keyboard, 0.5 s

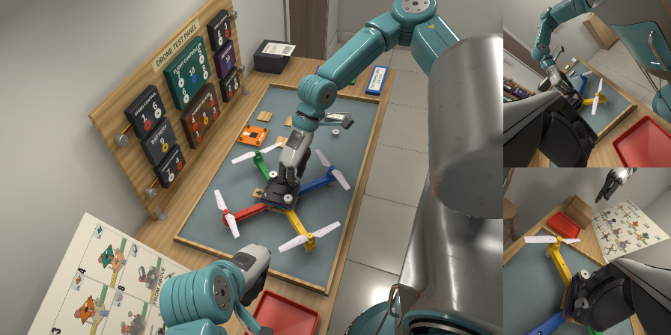R 35 678 546, 0 100 0, -67 0 -74, 13, tips 15 33 124, 24 62 125, 6 61 125. L -56 596 239, 0 100 0, -39 0 -92, 0, tips 21 -44 80, 17 -47 124, 6 -43 74. Base. Camera 778, -8 75 66, 99 11 0

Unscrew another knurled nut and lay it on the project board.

R> q54 x13
